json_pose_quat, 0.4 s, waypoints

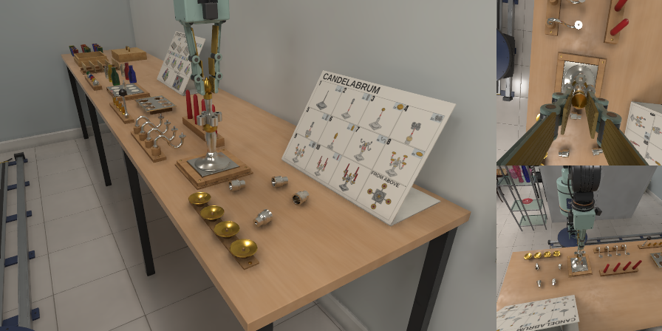R 800 -13 261, 0 0 -100, 100 0 0, 25. Base. Camera 412 -921 507, 44 78 -45, 87 -50 -2
{"arm": {"position": [0.800, -0.013, 0.261], "rotation": [0.001, 0.706, 0.708, -0.002], "gripper": 0.025}, "base": [0.000, 0.000, 0.000]}

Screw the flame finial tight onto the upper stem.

{"arm": {"rotation": [0.000, 0.893, 0.450, -0.002], "gripper": 0.000}}
